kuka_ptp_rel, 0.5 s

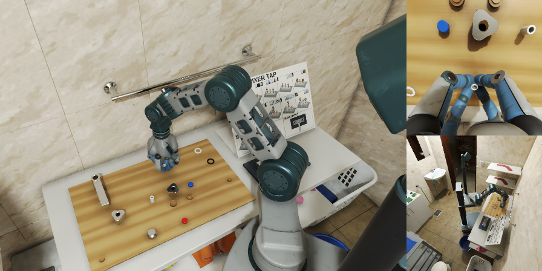R joints 67 -64 36 96 0 48 -16, 544 -178 48, 0 0 -100, 98 22 0, 9, tips 0 -13 157, 13 0 157, 0 15 157, -14 0 157. Torso joints 594. Base. Camera 55 463 916, 34 -66 -67, -88 -47 2

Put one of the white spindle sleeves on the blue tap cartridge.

PTP_REL {A1 1.94, A2 -2.29, A3 -1.58, A4 -1.99, A5 0.00, A6 3.58, A7 0.34}
GRIP(0.0)
SET_torso({t1 1.1})
